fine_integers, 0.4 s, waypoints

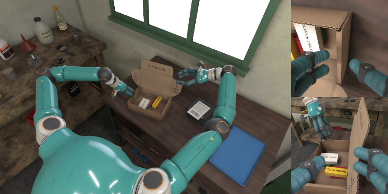R 635 -108 1061, -18 91 -37, 98 18 -3, 39, tips 0 -29 145, 12 27 146, -12 27 147. L 523 158 919, 39 -25 -89, 1 96 -27, 27, tips 0 23 145, 12 -22 147, -12 -22 147. Base. Camera -66 -305 1735, 57 34 -75, 47 -88 -4
63493,-10790,106140,-13303,-15718,-8652,3892,0,-2874,14527,1152,2740,14614,-1151,2716,14683,52302,15762,91852,-564,27215,-3770,2744,0,2266,14527,1152,-2190,14678,-1151,-2186,14682,0,0,0

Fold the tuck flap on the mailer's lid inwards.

66143,-9584,106394,-14132,-13028,-9210,3900,0,-2886,14525,1152,2756,14612,-1152,2756,14677,52353,15141,91707,-565,27139,-3836,2796,0,2296,14535,1151,-2234,14672,-1152,-2217,14676,-6,-3,-1
